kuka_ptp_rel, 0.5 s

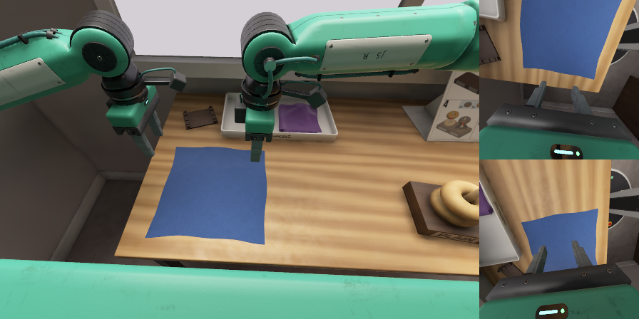R joints 106 24 -92 118 -75 87 5, 429 -19 191, -1 1 -100, -100 3 1, 52. L joints 90 53 -74 128 100 -102 -16, 437 214 188, -1 -1 -100, -100 3 1, 52. Torso joints 553. Base. Camera 129 4 536, 60 3 -80, 4 -100 0

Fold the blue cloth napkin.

R: PTP_REL {A1 -8.42, A2 -0.31, A3 -8.40, A4 1.93, A5 -12.72, A6 -6.91, A7 2.18}
L: PTP_REL {A1 -10.47, A2 0.75, A3 -6.36, A4 1.72, A5 -14.40, A6 7.91, A7 -0.69}
SET_torso({t1 1.1})
